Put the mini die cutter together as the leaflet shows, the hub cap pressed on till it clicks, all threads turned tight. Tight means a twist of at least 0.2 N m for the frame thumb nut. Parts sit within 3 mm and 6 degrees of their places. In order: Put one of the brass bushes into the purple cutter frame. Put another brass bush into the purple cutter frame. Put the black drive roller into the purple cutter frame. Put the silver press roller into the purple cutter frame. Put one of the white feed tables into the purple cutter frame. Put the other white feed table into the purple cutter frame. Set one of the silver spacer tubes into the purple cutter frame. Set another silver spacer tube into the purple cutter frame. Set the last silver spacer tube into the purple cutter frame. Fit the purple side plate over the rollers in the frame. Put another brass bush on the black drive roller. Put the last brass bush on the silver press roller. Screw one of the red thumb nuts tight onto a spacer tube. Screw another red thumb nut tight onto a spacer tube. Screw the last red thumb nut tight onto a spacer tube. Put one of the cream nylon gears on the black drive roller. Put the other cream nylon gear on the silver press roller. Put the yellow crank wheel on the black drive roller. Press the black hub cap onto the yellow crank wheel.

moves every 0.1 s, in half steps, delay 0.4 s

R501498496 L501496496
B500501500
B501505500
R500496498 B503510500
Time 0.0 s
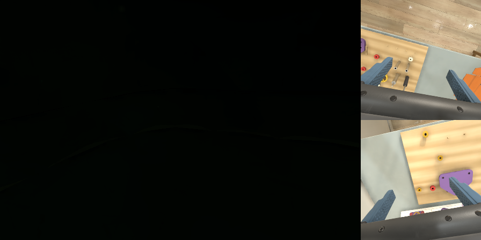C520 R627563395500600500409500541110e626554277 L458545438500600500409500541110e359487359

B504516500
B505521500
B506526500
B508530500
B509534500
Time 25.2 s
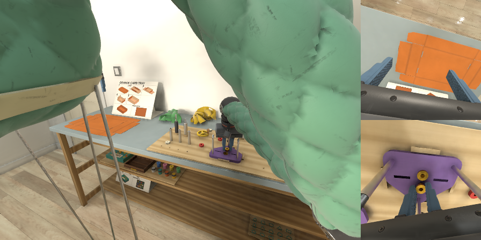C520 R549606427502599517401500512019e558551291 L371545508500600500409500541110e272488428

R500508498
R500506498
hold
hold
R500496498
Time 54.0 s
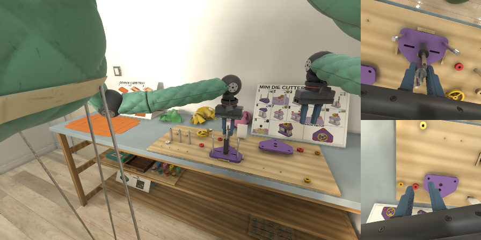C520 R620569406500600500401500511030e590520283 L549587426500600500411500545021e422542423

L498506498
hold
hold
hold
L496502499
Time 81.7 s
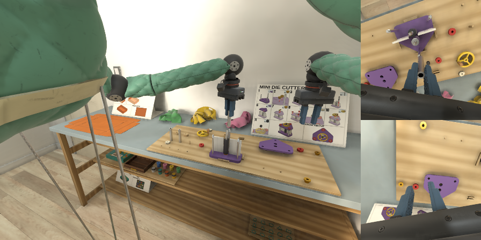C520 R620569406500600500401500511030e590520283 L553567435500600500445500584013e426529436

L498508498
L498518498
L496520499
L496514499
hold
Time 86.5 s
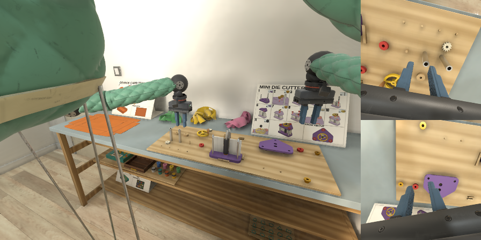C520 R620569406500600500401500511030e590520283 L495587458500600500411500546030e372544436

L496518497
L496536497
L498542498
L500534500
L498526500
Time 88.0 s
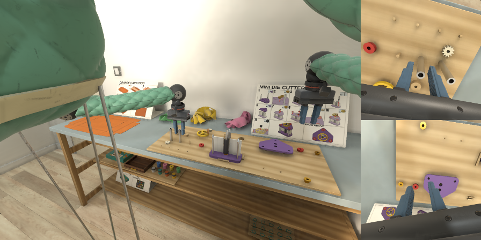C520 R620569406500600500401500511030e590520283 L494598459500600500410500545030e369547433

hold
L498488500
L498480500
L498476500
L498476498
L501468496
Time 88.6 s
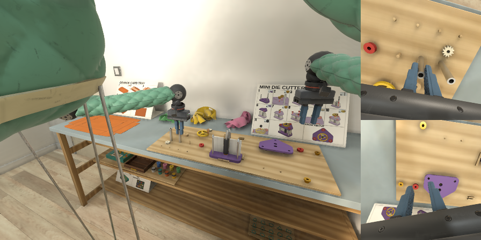C520 R620569406500600500401500511030e590520283 L493598459500600500410500545014e369547433

L506460491e520488514
L521454476
L537454461
L552456443
L564456436
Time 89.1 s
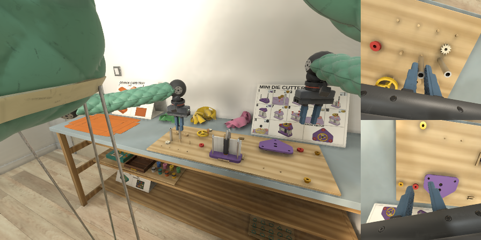C520 R620569406500600500401500511030e590520283 L494592458500600500410500545014e369546434

L569456430
L567456432
L565456434e582496488
L565456434e584492489
L560458437e582488490
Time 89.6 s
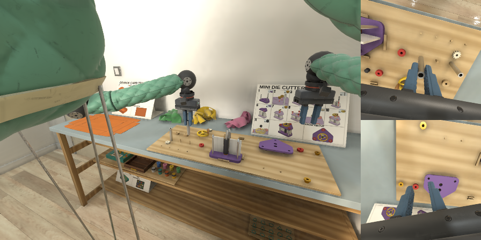C520 R620569406500600500401500511030e590520283 L507581446500600500410500545014e380546434

L557464440e573470513
L547472450e561456533
L533482466e544456533
L517490479e529472518
hold
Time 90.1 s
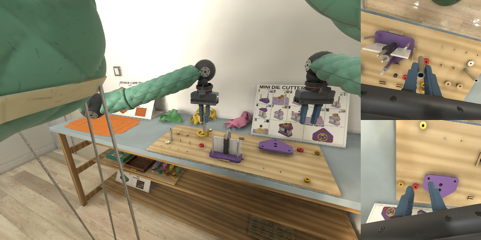C520 R620569407500600500401500511030e590520283 L525570428500600500410500544014e400545430

hold
hold
L498508500
L498518500
L498520500
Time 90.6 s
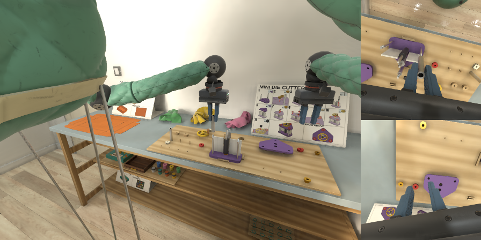C520 R620569407500600500401500511030e590519283 L531567422500600500410500545014e408538436

L498512500
L498504500
hold
hold
L496518497
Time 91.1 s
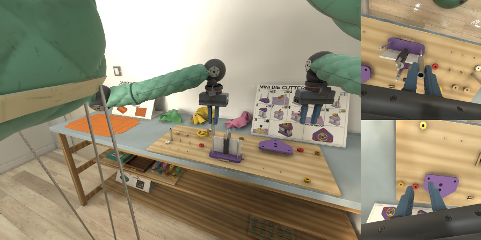C520 R620569406500600500401500511030e590520283 L531571422500600500410500545014e407539435

L496542497
L498564500
L498570500
L496568497e503510486
L496562499e504508491
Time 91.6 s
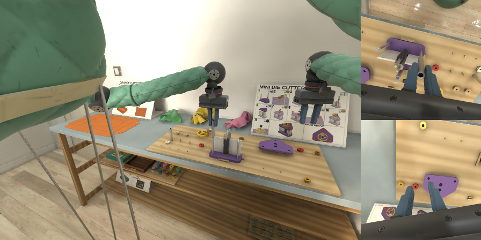C520 R620569406500600500401500511030e590519283 L531575422500600500410500545014e407539434

L498544502
L498530498
L498512498
hold
hold
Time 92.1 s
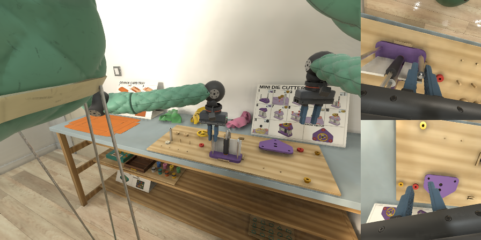C520 R620569406500600500401500511030e590520283 L531592422500600500410500544014e405543431

L496498499500500500510
L496498499500500500509
hold
hold
hold
hold
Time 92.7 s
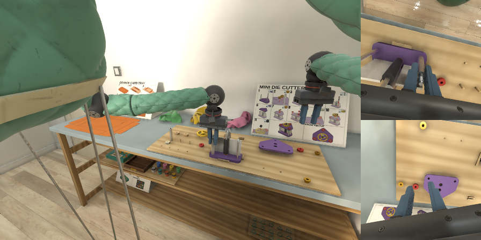C520 R620569406500600500401500511030e590520283 L531595422500600500410500545019e405544430

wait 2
L498466500
L498436500
L493426503
L486436507
L471456523
L454478537e470486527
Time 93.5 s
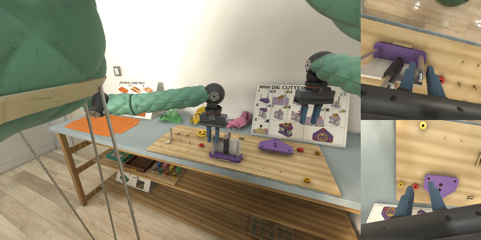C520 R620569406500600500401500511030e590520283 L531591422500600500410500545023e405544430

L434496552e449488530
L424504560500500500507e437490528
L419510565
L419510565
L419512565
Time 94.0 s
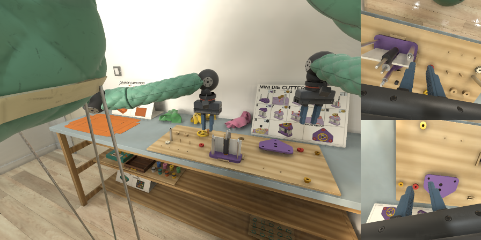C520 R620569406500600500401500511030e590520283 L524580428500600500410500545023e400541435

L421512566
L421512566e434484521
L422512564e437480520
L424510562
L429508557
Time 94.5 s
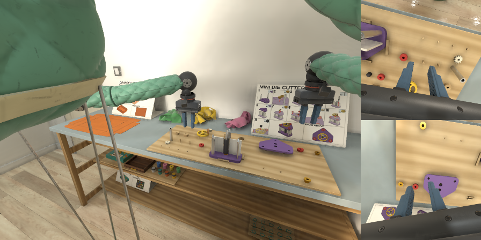C520 R620569406500600500401500511030e590520283 L504583446500600500410500545030e379539441

L447506542
L459504532
L476502518
hold
hold
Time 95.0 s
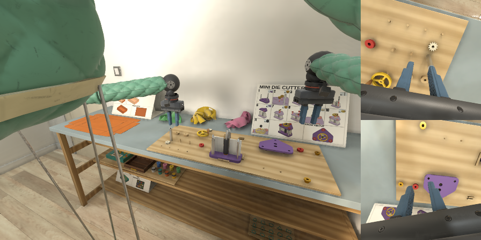C520 R620569407500600500401500511030e590519283 L485587462500600500410500545030e360535445

hold
L498516498
L498536498
L498542498
L498534498
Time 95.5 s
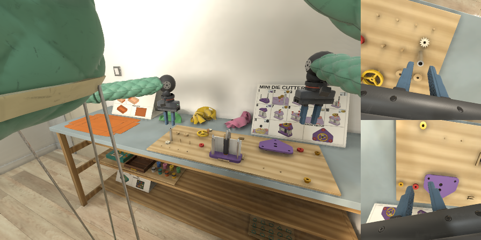C520 R620569406500600500401500511030e590519283 L481587465500600500410500545030e356534446

L498526498
L498518500
L498508500
hold
hold
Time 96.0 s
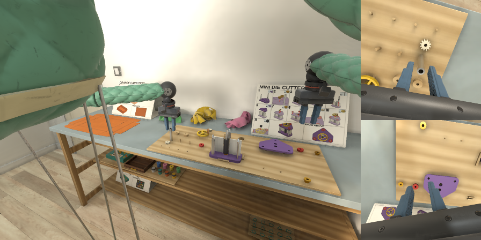C520 R620569407500600500401500511030e590519283 L481596465500600500410500545030e356536444

L496498499500502500470
hold
hold
hold
hold
hold
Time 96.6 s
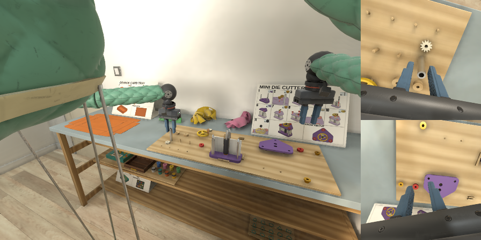C520 R620569406500600500401500511030e590519283 L481598465500600500411500545030e357537443

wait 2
L498488500
L498480500
L498476500e508490512
L498474498
L503464495
L511456488
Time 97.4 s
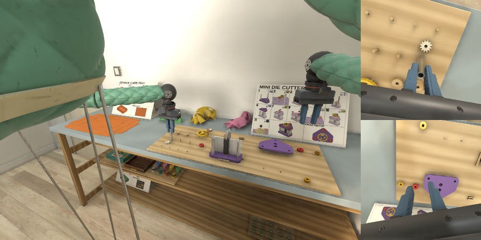C520 R620569406500600500401500511030e590520283 L481598465500600500411500545014e356537443

L532454474
L553458458
L570462445500498500500
L577462440e586506497
L580460439e590504498
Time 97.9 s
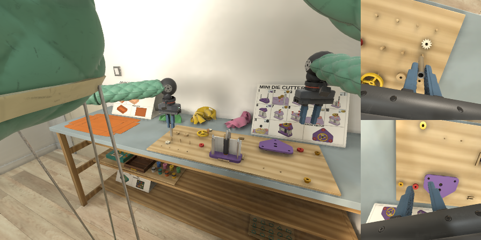C520 R620569407500600500401500511030e590520283 L483590464500600500411500545014e357535445

L583458435e595502493
L580460437e596502489
L582458437e599498485
L583460435e601498484
L580462437e598494481
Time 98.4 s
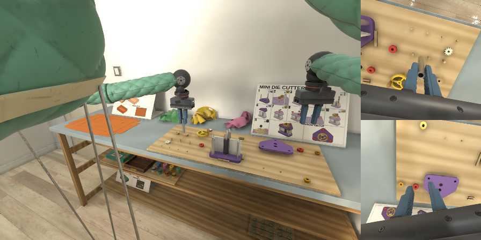C520 R620569406500600500401500511030e590520283 L501580450500600500410500545014e375536445

L580460437e599492477
L580458437e601488476
L582464437e602486472
L582472437e601486467
L578492438e591488463
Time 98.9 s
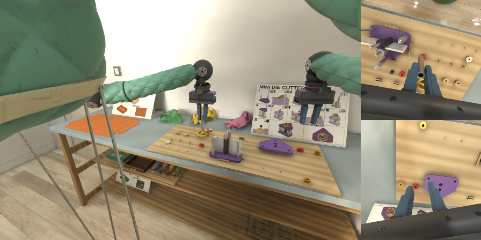C520 R620569406500600500401500511030e590520283 L523570434500600500410500544014e399537441

L571510443e582490460
L556516456e562492464
L537516467498500498500e546494473
L518510483e528496483
hold
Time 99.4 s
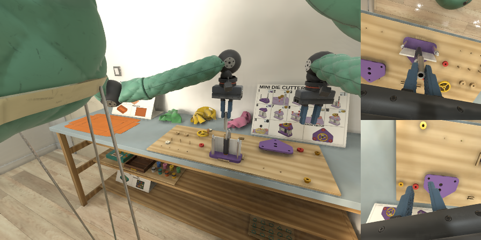C520 R620569406500600500401500511030e590520283 L546564417499600500410500545014e423534433

hold
hold
L498508498
L499518496502500500500
L498518498
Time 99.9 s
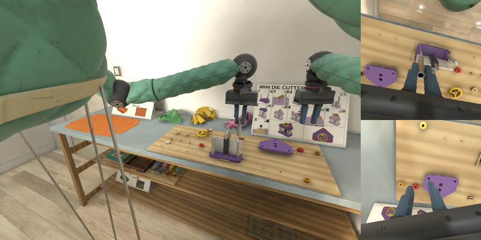C520 R620569407500600500401500511030e590519283 L555567410500600499410500545014e431534427

L498512500
L496506499
hold
hold
hold
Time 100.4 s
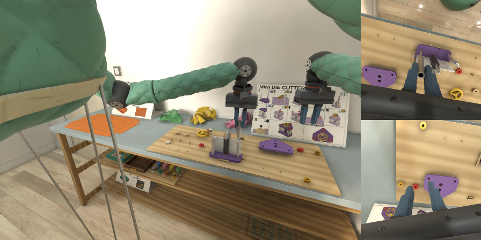C520 R620569406500600500401500511030e590520283 L555571410500600500410500545014e431534426

L498518498
L498542500
L496564499
L498570500
L498570500e505510485
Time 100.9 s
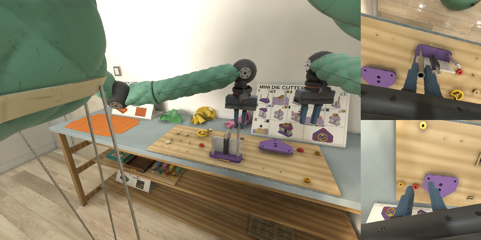C520 R620569407500600500401500511030e590520283 L555572410500600500410500545014e431535426

L496560499e509506487
L496544499
L498528500
hold
L498502500
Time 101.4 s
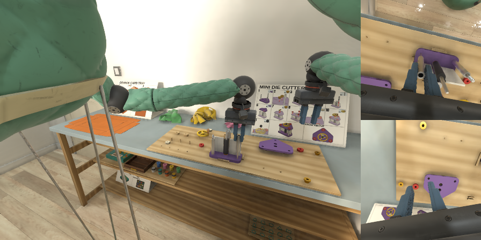C520 R620569406500600500401500511030e590520283 L556588410500600500410500545014e429539423

hold
hold
hold
hold
L496498497500500500510
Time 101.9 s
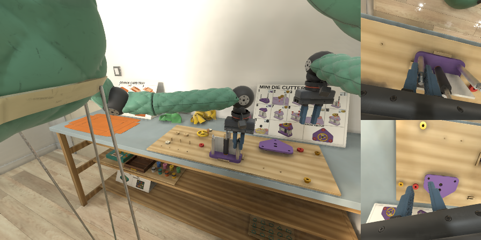C520 R620569406500600500401500511030e590520283 L555595410500600500411500545014e429540421

L496498497500500500509
hold
L498496500
hold
hold
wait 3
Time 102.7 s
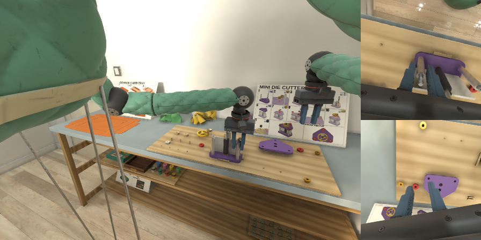C520 R620569406500600500401500511030e590520283 L555596410500600500410500545023e429540421

R495480503500496500500 L498466500
R492470509500490500500 L496434501
R491486516500482500500 L491414504
R487518524500474500540 L483414511e507476526
R484538529500468500540 L470430525e493478533
R483548531500466500540 L453452541
R485550532500464498540 L435472556
R483550531500464498540 L428484565
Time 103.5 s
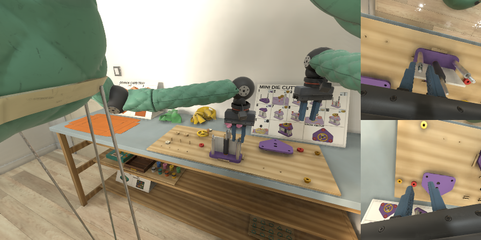C520 R619566408500600500400500504030e591519285 L555585410500600500410500545023e428538424

R483548531502464500523 L422490570
R483550531502464500500 L421492570
R485550532502464500500 L421490568e435490538
R483550531500466500500 L423492568e437486538
R486548528500468498500 L424490570e438486534
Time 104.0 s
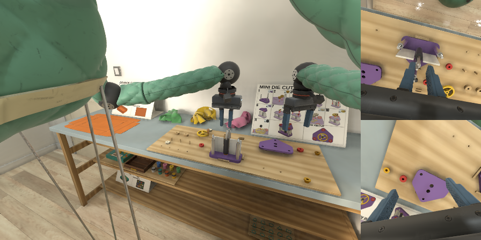C520 R616579417500600499404500473107e590522293 L542573422500600500410500545023e417536433

R486544528500470498500 L421492570e435488530
R489530522500476500500 L421490570e435486528
R491520514502482500500 L421492570e436484526
R494508507 L422490570e438482524
L425490566e440482523
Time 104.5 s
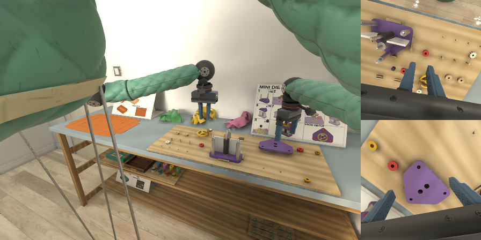C520 R612593426500600500417499444110e587525302 L522572441500600500411500545023e396535443

L425492566
L433492560
L445492548
L461494533
L476496518
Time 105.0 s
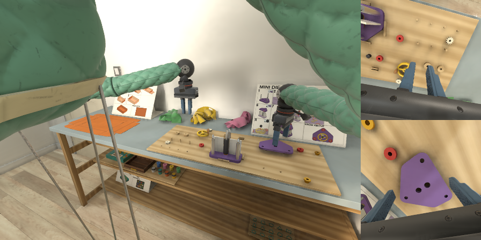C520 R610599430499600500426500433110e586527305 L502570460500600500411500545023e377531450

hold
hold
R498496498 L498498500
hold
hold
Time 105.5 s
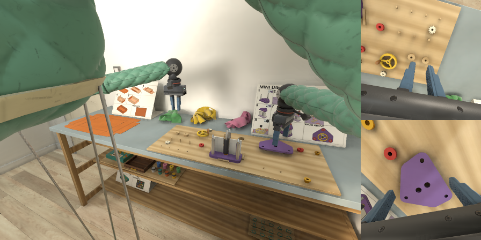C520 R610599430499600500425500433110e586527305 L490569471500600500411500545023e365528452

hold
L496498499
hold
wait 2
R496510499
R498526500498498498500
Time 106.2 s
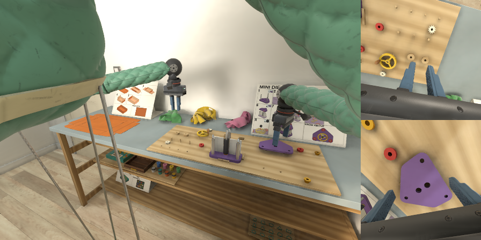C520 R611599429499600500425500433110e586527305 L490569472500600500410500545023e365528452

R498528500
R498520500
R498514498
R498512498
R500506498
R502502500
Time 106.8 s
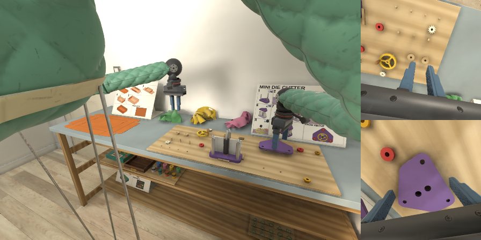C520 R610604430500600500426500433110e585528307 L490569471500600500410500545023e365528452

R502500502
R501500504
R501498504
R502500502
R500502500
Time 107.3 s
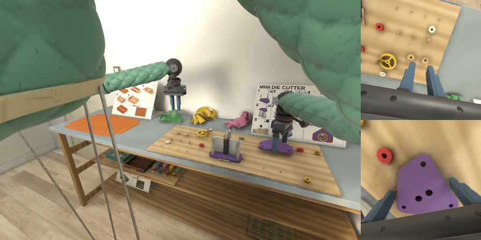C520 R611607430500600500426500433110e584529307 L490569471500600500410500545023e365528452

R498506500
R498504500
R496502499
hold
R496498497
